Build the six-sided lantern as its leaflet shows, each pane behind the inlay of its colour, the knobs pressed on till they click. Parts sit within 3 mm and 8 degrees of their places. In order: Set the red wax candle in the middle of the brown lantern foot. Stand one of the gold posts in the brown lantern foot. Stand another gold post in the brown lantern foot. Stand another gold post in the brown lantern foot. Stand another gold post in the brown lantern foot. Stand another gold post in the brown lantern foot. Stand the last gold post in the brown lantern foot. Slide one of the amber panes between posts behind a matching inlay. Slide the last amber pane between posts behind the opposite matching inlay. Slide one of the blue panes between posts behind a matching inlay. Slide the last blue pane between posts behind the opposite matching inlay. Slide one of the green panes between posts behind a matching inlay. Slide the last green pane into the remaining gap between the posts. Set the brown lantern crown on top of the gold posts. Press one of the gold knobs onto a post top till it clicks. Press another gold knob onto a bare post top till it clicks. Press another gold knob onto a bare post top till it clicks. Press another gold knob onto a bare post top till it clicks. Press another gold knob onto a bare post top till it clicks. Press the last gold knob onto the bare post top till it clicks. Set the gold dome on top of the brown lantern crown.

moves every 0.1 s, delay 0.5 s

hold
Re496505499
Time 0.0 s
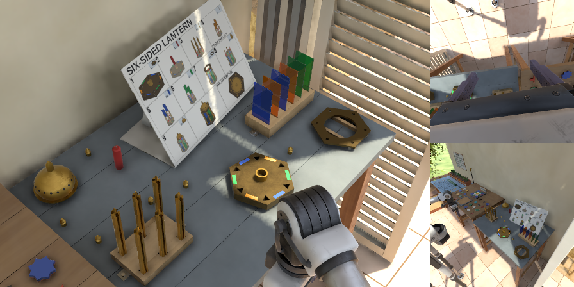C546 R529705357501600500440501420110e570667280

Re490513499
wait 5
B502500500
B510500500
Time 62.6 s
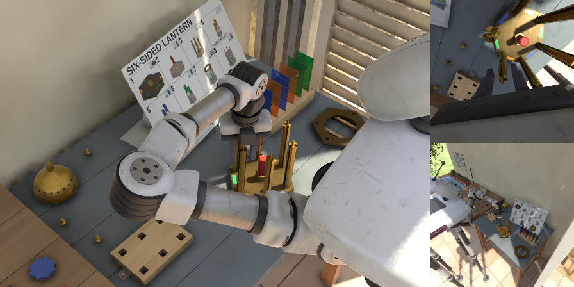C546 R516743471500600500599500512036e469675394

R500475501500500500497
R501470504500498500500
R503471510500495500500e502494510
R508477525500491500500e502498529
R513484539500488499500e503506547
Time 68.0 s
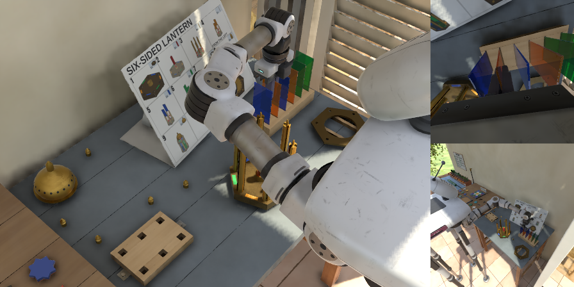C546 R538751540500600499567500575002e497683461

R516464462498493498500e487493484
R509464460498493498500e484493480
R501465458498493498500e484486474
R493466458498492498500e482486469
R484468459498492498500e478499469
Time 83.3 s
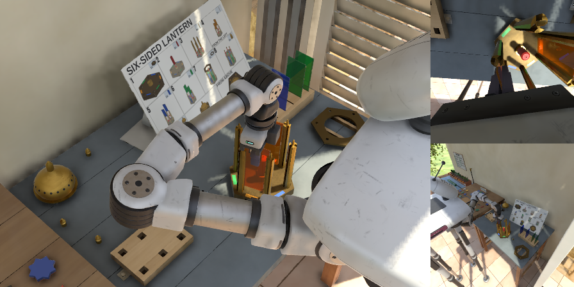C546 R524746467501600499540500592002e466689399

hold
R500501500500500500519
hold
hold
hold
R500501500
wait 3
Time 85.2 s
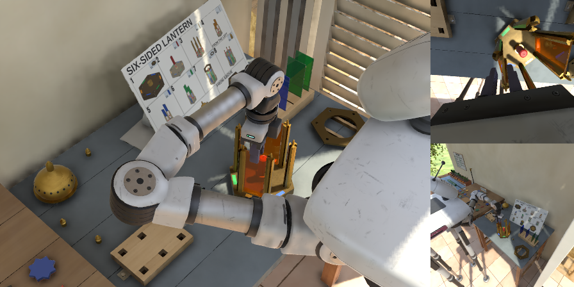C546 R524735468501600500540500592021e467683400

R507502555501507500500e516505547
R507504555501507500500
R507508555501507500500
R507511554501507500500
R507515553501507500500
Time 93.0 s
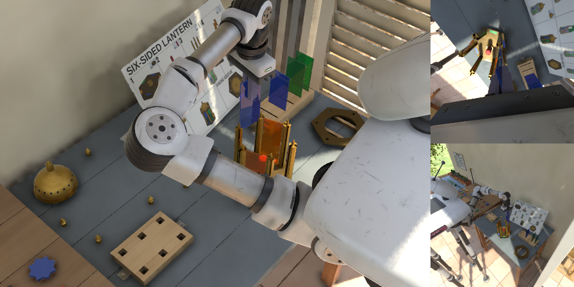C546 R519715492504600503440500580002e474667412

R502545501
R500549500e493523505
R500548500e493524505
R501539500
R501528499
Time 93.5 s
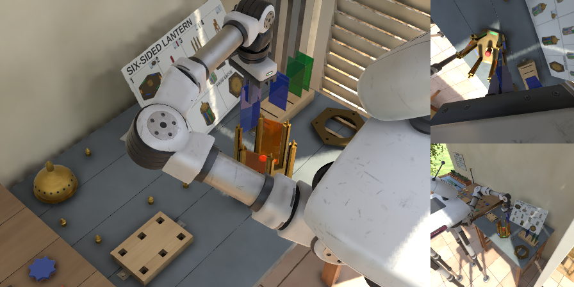C546 R520722493501600499440501580002e475668416

R500519499
R500513500
R500507500
hold
hold
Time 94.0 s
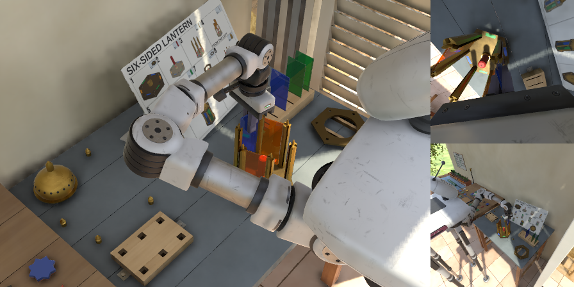C546 R521746493501600499440501580002e472678419

R500501500500500500519
hold
hold
hold
hold
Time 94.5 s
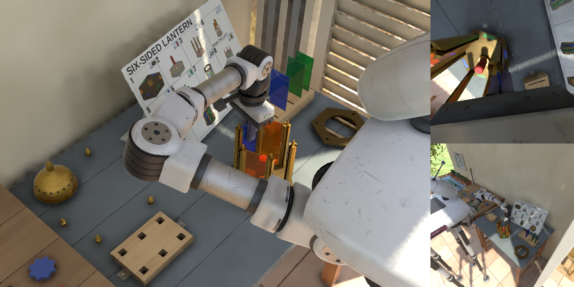C546 R521750493501600499440501580002e471680419

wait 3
R500487500
R500473500
R500465500
R501464501500501500500
R500469508500507500500
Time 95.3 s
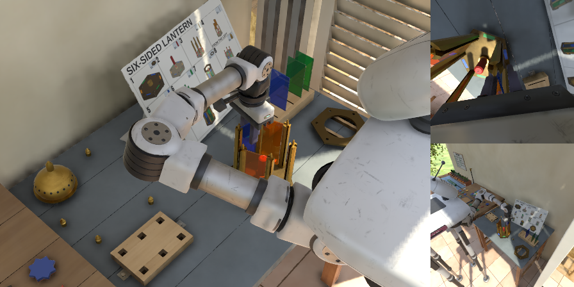C546 R521750493501600499440501580021e471680419

R500476516500514500500
R501484525500518500500e506504522
R503490530500519500500
R505494532500520500500
R507496533500520500500
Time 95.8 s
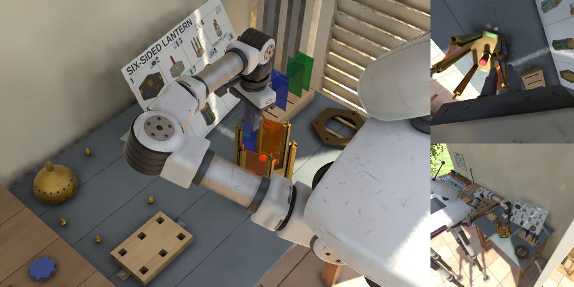C546 R521735494501600500442501581021e473672418

R508498532500519500500
R509500532500519500500
R511501532501519500500
R513501531501520500500
R514503530501520500500
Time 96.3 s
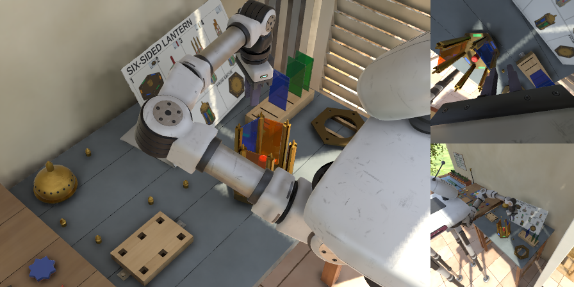C546 R522728510501600499476501597021e478675432

R515505529501519501500
R516506529501519501500
R518506528500519500500
R519508526500519500500
R519511525501519500500
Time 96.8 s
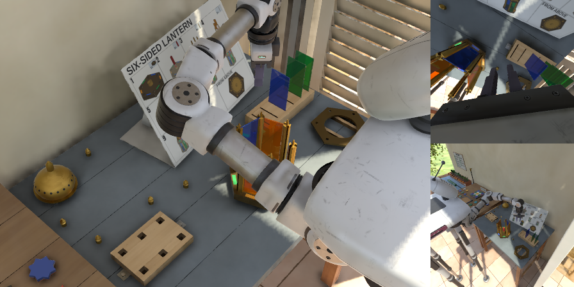C546 R528728525501600499509501600021e487678448

R520514522501519500500
R519516519501519500500
R514516513501515500500
R507513508501510500500
R503508503500506500500
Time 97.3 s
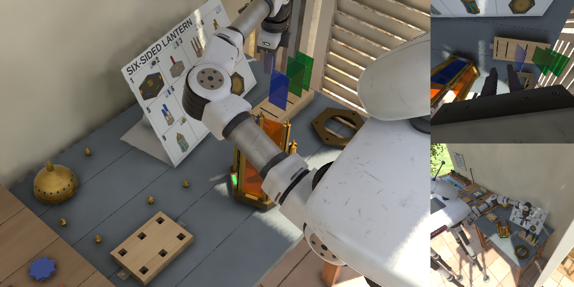C546 R537732540500600499543501590021e499682462

R501503500500502500500
R500500500
hold
R500501500
R500511500
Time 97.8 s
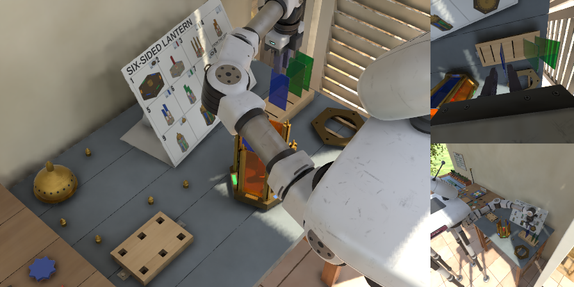C546 R544740548500600499566501575021e505687467

R499522500
R499529500
R500531500
R501525500
R500518500
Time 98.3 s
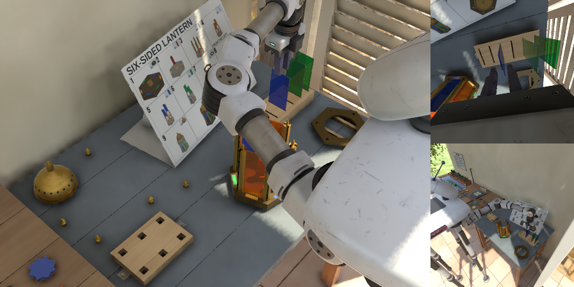C546 R544743548500600499566501575021e505687467

R500509500
hold
hold
R500500500500500500479
hold
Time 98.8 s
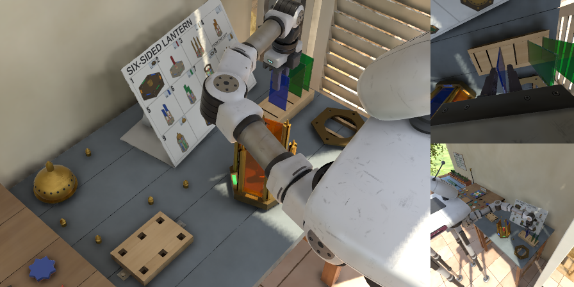C546 R544755548500600499566501575021e504694468

hold
hold
hold
hold
hold
hold
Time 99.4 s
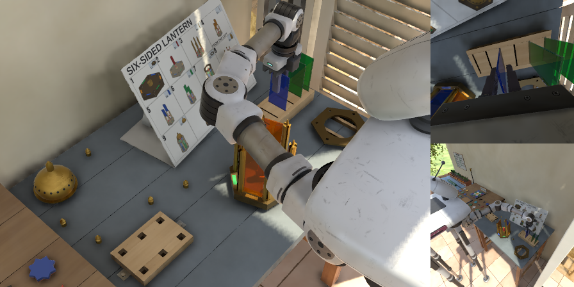C546 R544756547500600499566500575003e504694468

R500488500
R500475500
R500467499500504500500
R500467496500508500500e499488497
R499468490500513500500
R498469484500517499500
R498470479501518499500
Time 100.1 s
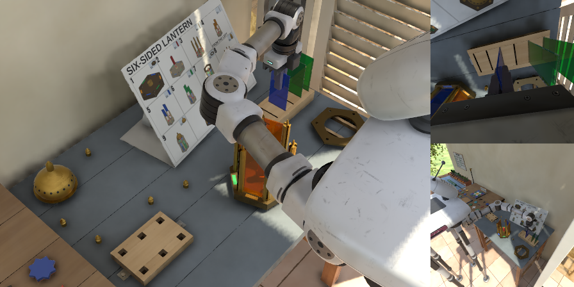C546 R544749548500600500567500574002e504692467

R498473476501518499500
R497476473500519500500
R497476473500519500500
R497477472500518499500
R496479471500518499500
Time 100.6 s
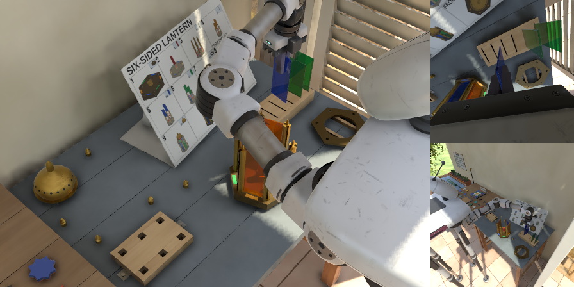C546 R543734541501600501583499556002e500685463

R496480470501518499500
R497480470501518500500
R497481469500519500500
R497482469500519500500
R496483469501518499500
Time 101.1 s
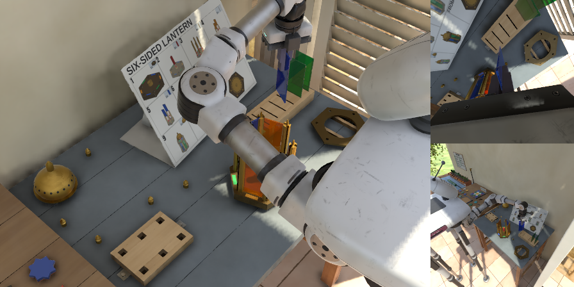C546 R542722527502600501597497525002e491679453

R496483468501518500500e488487474
R497484467501518500500e489486473
R497485467501518500500e489494477
R496487467500518499500
R496488467500518500500
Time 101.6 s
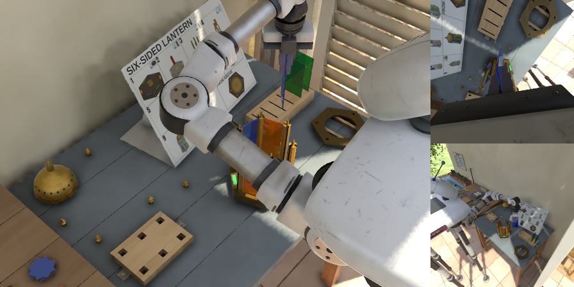C546 R540712510504600503600497491002e483677442

R496489466501518500500e490495473
R496490466501519500500e491492470
R496492465501519500500e490500473
R496496466501518500500e490502472
R496503468501517500500e491501469
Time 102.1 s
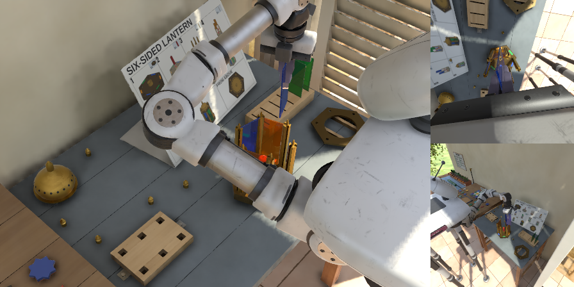C546 R539704492505600504591497458002e477674429

R497509470501517500500e491507473
R498513480501514500500e493507479
R499514491500510500500e497500485
R500509497e499497491
Re500498497
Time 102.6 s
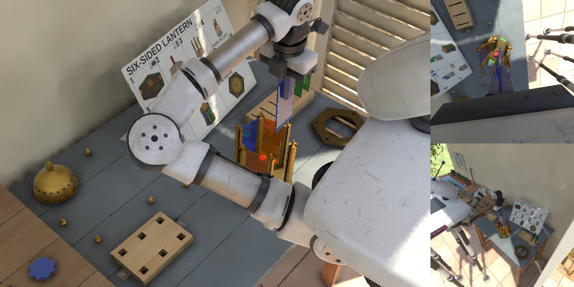C546 R537701474506600505571499430002e472673413

hold
R500500501
hold
hold
R500504500
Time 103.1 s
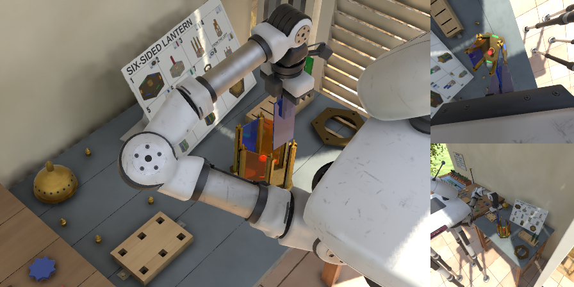C546 R536706468507600505560500420002e470674406

R500509500
R500511501500500499500
R501510501
R501508500
R500506500
R498504499
R497502498
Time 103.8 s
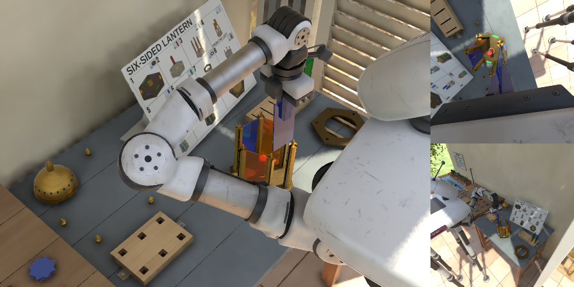C546 R536709468507600505560499420002e470675406

R499503499500500501500
R501505500
R502505501499500502500
R502504502498500502500
hold
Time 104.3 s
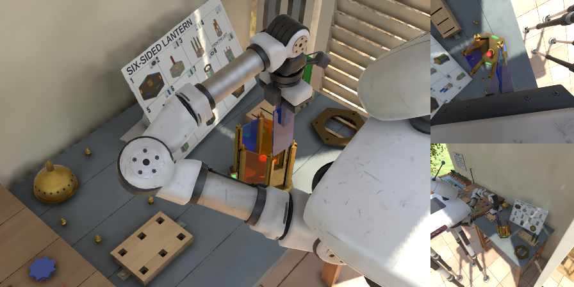C546 R536712468508600505560499420002e469677405

hold
hold
R502511501498500503500
R504524503497500505500
R504537503
